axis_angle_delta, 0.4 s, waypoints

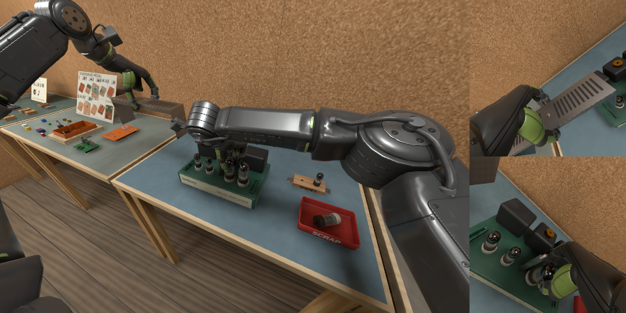R 481 133 121, 1 -8 -100, 98 -18 2, 24, tips 15 24 124, 24 64 125, 6 63 125, -10 43 56, -22 42 51. L 532 429 284, 0 0 -100, -98 18 0, 51, tips 16 -13 125, 24 -79 125, 6 -79 125, -10 -43 55, -22 -42 51. Camera 104 24 446, 78 19 -60, 24 -97 0

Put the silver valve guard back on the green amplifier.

right position: 0.1 0.0 0.3; rotation: -0.52 0.75 0.41 0.6; gripper: 4.8; thumb: 0.0 -1.3 0.0; index: 0.0 1.5 0.0; middle: 0.0 1.7 0.0; ring: 0.0 -0.1 0.3; little: 0.1 -0.2 0.2
left position: 0.2 0.0 0.0; rotation: 0.31 0.95 0.00 0.1; gripper: 3.6; thumb: 0.1 -1.8 -0.3; index: -0.1 1.0 -0.2; middle: -0.1 0.8 -0.2; ring: 0.0 0.1 0.0; little: 0.0 0.0 0.0
